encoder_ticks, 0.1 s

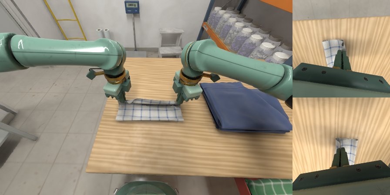R joints 89 38 -76 114 124 -122 12, 468 -143 873, 0 1 -100, -97 -25 -1, 2. L joints 110 30 -102 108 122 -96 0, 476 103 872, 0 0 -100, 96 -29 0, 2. Torso joints 223. Base. Head 0 52. Camera 193 0 1249, 61 0 -79, 0 -100 0
3061,2478,1180,3343,3453,659,2182,2,3300,2391,891,3281,3438,952,2045,2,223,0,0,2048,2048,2641

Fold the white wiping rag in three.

3030,2477,1199,3363,3453,635,2126,2,3281,2397,900,3305,3423,946,1984,2,223,0,0,2048,2046,2641
